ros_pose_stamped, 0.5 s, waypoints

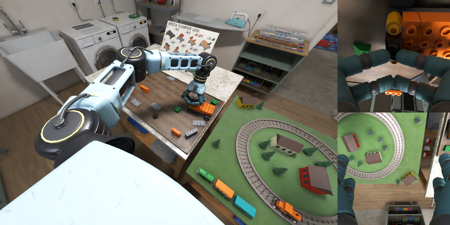R 546 -165 1301, 0 0 -100, 0 100 0, 112, tips 19 -66 131, 19 66 131, -19 66 131, -19 -66 131. L 500 220 944, -32 -3 -95, 20 -98 -3, 5, tips 19 10 109, 19 -12 109, -19 -6 108, -19 6 108. Base. Head 40 53. Camera 112 49 1408, 46 39 -80, 64 -76 0
right_pose: {position: {x: 0.5456, y: -0.1655, z: 1.3009}, orientation: {x: 0.000, y: -1.000, z: 0.001, w: 0.001}}
right_gripper: {position: 0.1117}
right_thumb: {thumb_x: 0.0186, thumb_y: -0.0659, thumb_z: 0.1311}
right_index: {index_x: 0.0186, index_y: 0.0657, index_z: 0.1312}
right_middle: {middle_x: -0.0186, middle_y: 0.0657, middle_z: 0.1312}
right_ring: {ring_x: -0.0186, ring_y: -0.0657, ring_z: 0.1312}
left_pose: {position: {x: 0.4997, y: 0.2196, z: 0.9445}, orientation: {x: -0.981, y: -0.101, z: 0.164, w: 0.001}}
left_gripper: {position: 0.0054}
left_thumb: {thumb_x: 0.0186, thumb_y: 0.0100, thumb_z: 0.1087}
left_index: {index_x: 0.0186, index_y: -0.0117, index_z: 0.1092}
left_middle: {middle_x: -0.0186, middle_y: -0.0058, middle_z: 0.1077}
left_ring: {ring_x: -0.0186, ring_y: 0.0061, ring_z: 0.1079}
base: {forward: 0.0000, left: 0.0000, turn_left: 0.000}
head: {pan: 0.700, tilt: 0.919}

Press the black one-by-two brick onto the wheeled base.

right_pose: {position: {x: 0.5457, y: -0.1655, z: 1.3009}, orientation: {x: 0.000, y: -1.000, z: 0.000, w: 0.000}}
left_pose: {position: {x: 0.4995, y: 0.2194, z: 0.9403}, orientation: {x: -0.982, y: -0.100, z: 0.162, w: 0.002}}
left_gripper: {position: 0.0000}
left_thumb: {thumb_x: 0.0185, thumb_y: 0.0069, thumb_z: 0.1067}
left_index: {index_x: 0.0186, index_y: -0.0057, index_z: 0.1052}
left_middle: {middle_x: -0.0186, middle_y: -0.0022, middle_z: 0.1052}
left_ring: {ring_x: -0.0186, ring_y: 0.0025, ring_z: 0.1053}
base: {forward: 0.0001, left: 0.0000, turn_left: 0.000}
